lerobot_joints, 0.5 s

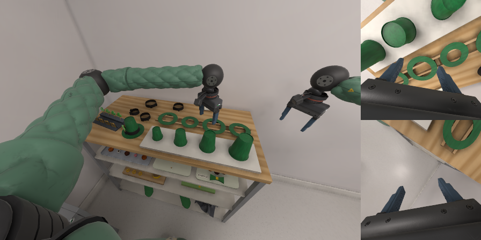R joints 90 67 -83 114 -86 96 -86, 685 -386 147, -2 2 -100, 73 68 0, 80. L joints 90 34 -84 119 90 -91 43, 637 3 145, 6 -6 -100, 68 73 0, 80. Torso joints 591. Base. Head 14 39. Camera 145 18 520, 74 19 -64, 25 -97 0
{"right_j1.pos": 90.4, "right_j2.pos": 67.2, "right_j3.pos": -83.5, "right_j4.pos": 114.2, "right_j5.pos": -85.8, "right_j6.pos": 95.7, "right_j7.pos": -85.5, "right_grip.pos": 73, "left_j1.pos": 90.5, "left_j2.pos": 33.7, "left_j3.pos": -83.8, "left_j4.pos": 119.4, "left_j5.pos": 89.6, "left_j6.pos": -91.5, "left_j7.pos": 42.9, "left_grip.pos": 73, "t1.pos": 591.1, "forward.pos": 0.0, "left.pos": 0.0, "turn_left.pos": 0.0, "pan.pos": 14.3, "tilt.pos": 39.4}

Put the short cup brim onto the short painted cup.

{"right_j1.pos": 88.6, "right_j2.pos": 61.7, "right_j3.pos": -85.9, "right_j4.pos": 113.5, "right_j5.pos": -87.9, "right_j6.pos": 91.5, "right_j7.pos": -61.3, "right_grip.pos": 73, "left_j1.pos": 88.2, "left_j2.pos": 27.6, "left_j3.pos": -85.1, "left_j4.pos": 111.4, "left_j5.pos": 87.0, "left_j6.pos": -86.5, "left_j7.pos": 18.9, "left_grip.pos": 73, "t1.pos": 591.0, "forward.pos": 0.0, "left.pos": -0.1, "turn_left.pos": 0.0, "pan.pos": 14.4, "tilt.pos": 39.4}
